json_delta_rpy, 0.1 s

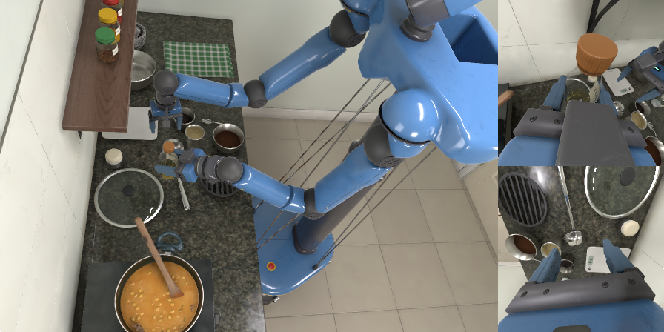R 624 -122 1076, 0 -1 -100, 97 23 -1, 80. L 625 76 1163, 82 -38 -42, -42 -91 0, 55. Camera 616 732 2202, -20 -52 -83, -98 9 18

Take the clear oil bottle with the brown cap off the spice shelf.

{"right": {"position": {"x": 2.4, "y": 22.2, "z": 5.1}, "rotation": {"roll": -0.1, "pitch": 0.1, "yaw": -2.4}, "grip": 0.78}, "left": {"position": {"x": -1.5, "y": 4.7, "z": -22.8}, "rotation": {"roll": 0.3, "pitch": 0.4, "yaw": -0.2}, "grip": 0.52}}
